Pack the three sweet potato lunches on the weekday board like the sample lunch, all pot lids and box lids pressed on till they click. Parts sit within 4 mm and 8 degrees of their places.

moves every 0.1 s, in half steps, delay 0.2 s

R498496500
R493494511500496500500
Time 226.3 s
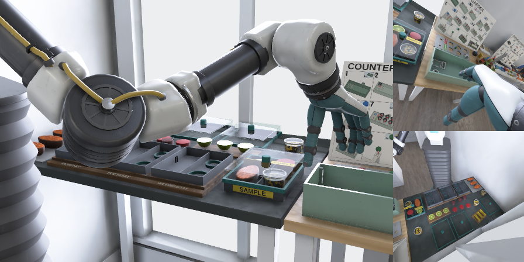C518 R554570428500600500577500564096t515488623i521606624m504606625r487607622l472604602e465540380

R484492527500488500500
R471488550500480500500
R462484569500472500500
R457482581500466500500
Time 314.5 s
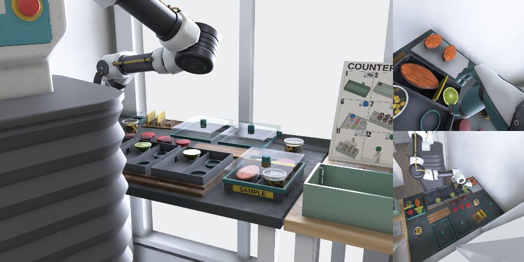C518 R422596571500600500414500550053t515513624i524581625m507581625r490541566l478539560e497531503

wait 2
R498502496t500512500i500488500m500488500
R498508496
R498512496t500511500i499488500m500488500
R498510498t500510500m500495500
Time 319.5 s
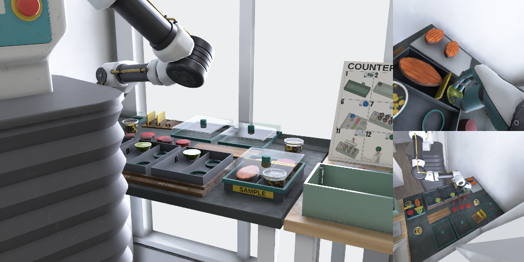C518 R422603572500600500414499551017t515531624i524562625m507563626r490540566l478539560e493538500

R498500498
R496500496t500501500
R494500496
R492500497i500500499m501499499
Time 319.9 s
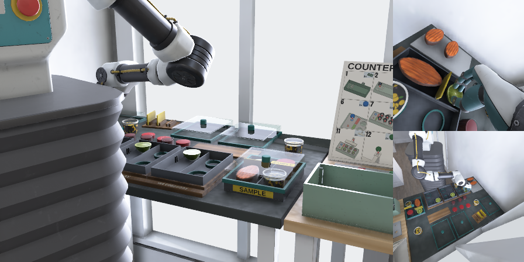C518 R422603572499600500414499551017t515531624i523562626m506563625r490540566l478539560e493538500

R492500497
R492500497
hold
Rm500501501
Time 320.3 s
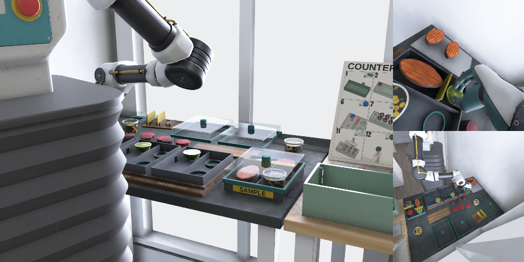C518 R421603571500600500414500551016t515531625i523562625m506562624r490540566l478539560e492539499

hold
hold
R496500498
R494500498t501502499
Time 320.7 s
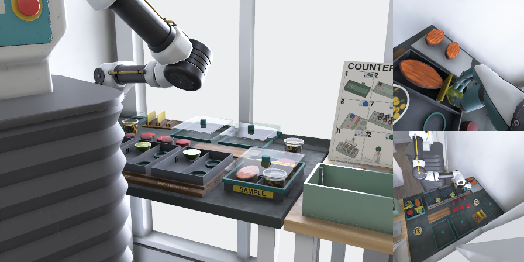C518 R421603571500600500414500551017t515531625i523562625m507562625r490540566l478539560e491539499

R492500499
R492500499m500501501
R492500497
Ri500501500m499500500
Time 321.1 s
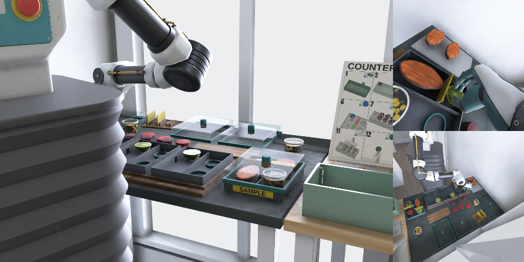C518 R420603571500600500414500551016t515531624i523562625m507562625r490540566l478539560e491540499

R494500498t501507498i500498499m500496498r500501499l501500498
Rt501513496i500495498m500494497r500500497
Rt502517495i499493498m500492497l501500497
Rt501515495i499494499r500500497
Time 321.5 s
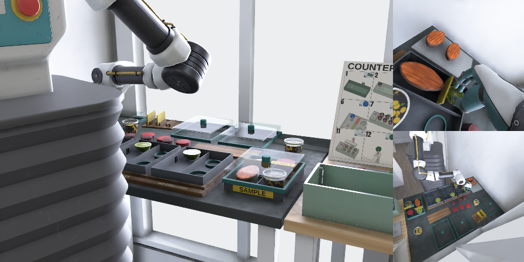C518 R419603571500600500414500551015t515532624i523562625m506561625r490540566l479539560e490541498

Rt500508498r500500497l500500497
Rt500500501i500499500m500499500r500500497
Rt499485505i501506502m500510504r500500502l500500502
Rm500512504l500499503
